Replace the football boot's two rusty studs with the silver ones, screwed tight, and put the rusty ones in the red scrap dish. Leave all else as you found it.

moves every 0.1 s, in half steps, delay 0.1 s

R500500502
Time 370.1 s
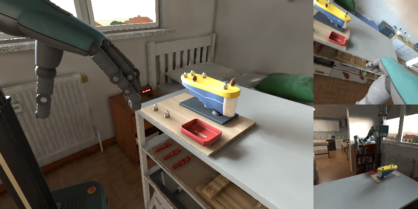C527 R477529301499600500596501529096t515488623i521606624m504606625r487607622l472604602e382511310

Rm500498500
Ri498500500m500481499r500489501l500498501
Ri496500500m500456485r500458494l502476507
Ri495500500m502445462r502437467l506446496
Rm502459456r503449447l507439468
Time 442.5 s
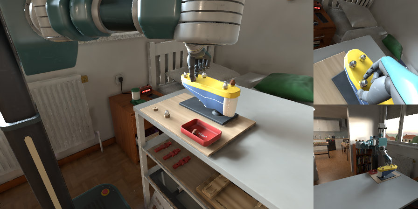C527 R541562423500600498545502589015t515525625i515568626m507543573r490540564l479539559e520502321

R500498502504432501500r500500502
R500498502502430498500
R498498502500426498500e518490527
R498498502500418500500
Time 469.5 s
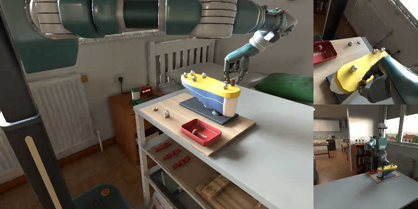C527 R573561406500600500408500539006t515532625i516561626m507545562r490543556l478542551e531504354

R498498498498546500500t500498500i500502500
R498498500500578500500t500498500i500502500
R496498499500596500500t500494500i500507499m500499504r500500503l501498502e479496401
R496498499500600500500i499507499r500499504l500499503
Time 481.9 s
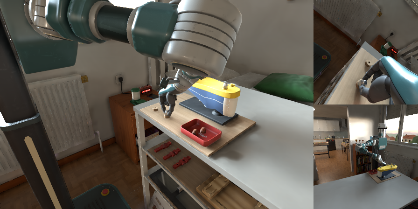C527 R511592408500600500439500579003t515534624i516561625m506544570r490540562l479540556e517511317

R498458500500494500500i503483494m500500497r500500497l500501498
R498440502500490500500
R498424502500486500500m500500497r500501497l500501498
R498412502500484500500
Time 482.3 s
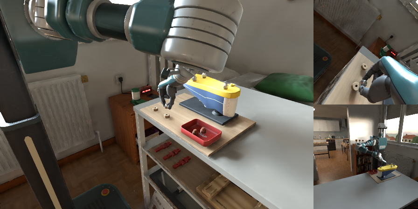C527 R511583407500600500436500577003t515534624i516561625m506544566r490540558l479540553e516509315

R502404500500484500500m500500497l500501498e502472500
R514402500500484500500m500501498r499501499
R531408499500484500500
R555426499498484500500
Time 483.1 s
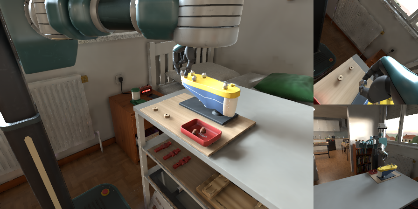C527 R529551407500600500419500559004t515534624i516561625m507545563r490543556l478542551e520502321

R600498497498484498500
R600500499498484498500
R598502497498484498500
R596502496498484498500
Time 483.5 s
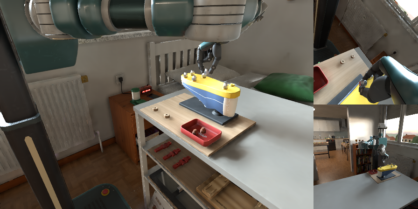C527 R551550407499600500413499549004t515534624i516561625m507545563r490543555l478542551e526501333

R590504497498482498500
R571510498498482498500
R549512500498486498500
R523508498499492496500
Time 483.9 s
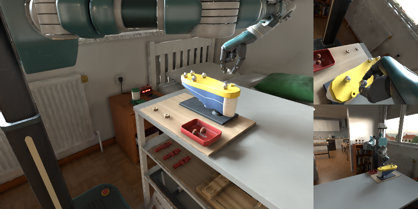C527 R570551406499600500407499537004t515534624i516561625m507545563r490543555l478542551e531502352

hold
hold
hold
hold
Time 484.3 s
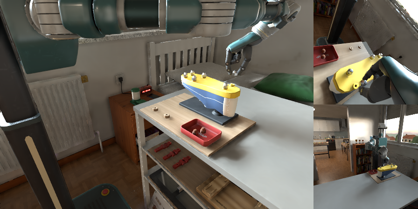C527 R573552406500600500406500534004t515534624i516561625m507545563r490543555l478542551e531502356

hold
R496500501
R494500501
hold
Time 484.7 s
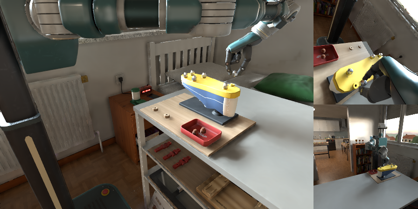C527 R574552406500600500406500534004t515534624i516561625m507545563r490543555l478542551e531502357

hold
hold
R496514501
R496528499e501510508
R496530499e501508508
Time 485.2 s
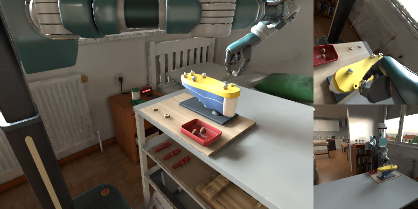C527 R573554406500600500406500534004t515534624i516561625m507545563r490543555l478542551e531503356

R496522499
R496518499
R494514499
R496510499
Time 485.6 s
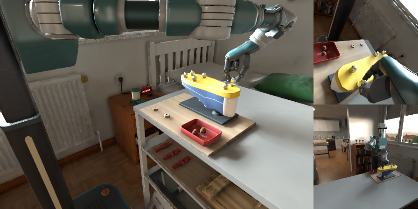C527 R573559406500600500406500534004t515534624i516561625m507545563r490543555l478542551e531504357

R496504499
R496502499
hold
Rt503516495
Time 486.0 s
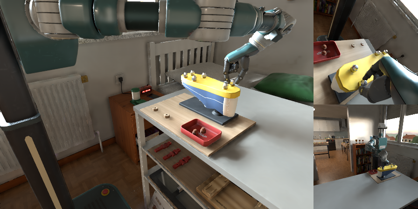C527 R573561406500600500406500534004t515534624i516561625m507545563r490543555l478542551e531505357

hold
R496500499500502500500
R496500501500514500500
R496500501500534500500
R496500499500566500500
R498502500500594500500e481500401
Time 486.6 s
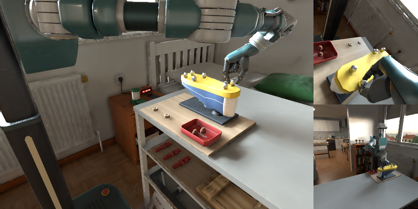C527 R573561406500600500411500545004t516533624i516560625m507545563r490543555l478542551e530506353

R496500497500606500500
R496500497500608500500
R496500497502604500500
R496500497502600498500e465484423
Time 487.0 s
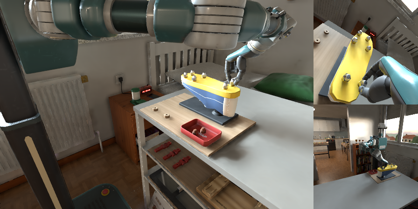C527 R573561406500600499465501594004t515533624i516560625m507545563r490543555l478542551e525505331

R494500499502590498500
R494500499502580498500
R494500499500576500500
R494500499500574500500
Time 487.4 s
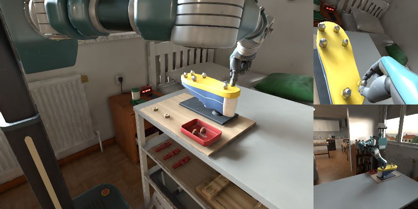C527 R573561405500600500531500595004t515534624i516560625m507545563r490543555l478542551e518502318

R492502501500572500500
R492500501500572500500
R494500501500578500500
R494502501500586500500
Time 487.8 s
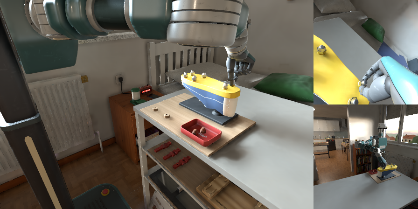C527 R573561405500600500576500565004t515534624i516561625m507545563r490543555l478542551e517501316

R494502501498594502500
R494502501498602502500e537500567
R494502501498606500500
R494502501498608500500
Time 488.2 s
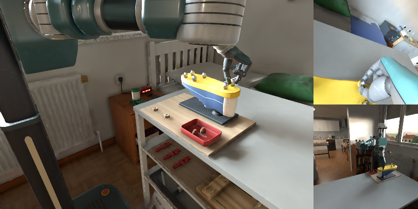C527 R573561405500600501600500501004t515534624i516561625m507545563r490543555l478542551e523502325

R494502501498608502500e532510595
R496502501498608502500
R496502501498608502500e520506593
R494502501498608502500e516484592
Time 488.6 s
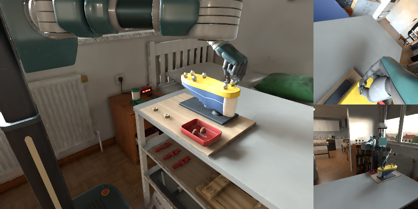C527 R573561405500600501570501429004t516534624i516561625m507545563r490543555l478542551e529503344

R496502501498594502500t501508498i501491498
R496502501498566502500t499500500i500500501
R496500501t500499500i500501500
R496500499498492500500t500498500i500501499
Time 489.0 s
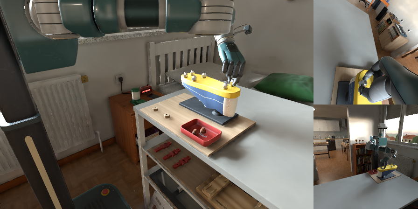C527 R573561406500600500511500401005t515533624i516562626m507545563r490543555l478542551e531503359

R496498499500454500500t501498500i500502499
R496498499500418500500t501498500i500502500
R496498497500398500500t500494500i500506500m500500502r500498504l500499503
R496498499500394500500t499495500i499504500m500499507
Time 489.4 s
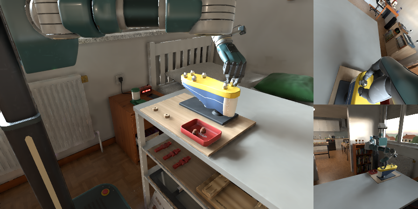C527 R573561406500600500541500409009t516530625i516564625m507545563r490543555l478542551e531502353

R498498500500394500500r500498507l501498506
R498498502502392500500m500500506r500500504l500499504
R498498502502392500500r500500504l500500503
R498498500502392498500m500500502r500500502l500500502
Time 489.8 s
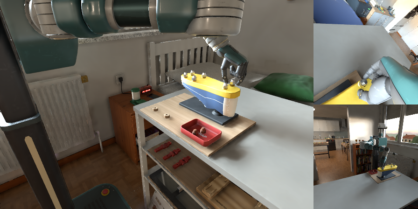C527 R573561405499600499594500466015t515526625i515568625m507544570r490541562l478539556e526501334

R498496500502398498500m500500502r500500502
R498496502502408498500m500500502r500500502
R500498502502416500500m499500502l501500501
R500498500502424500500r500499501
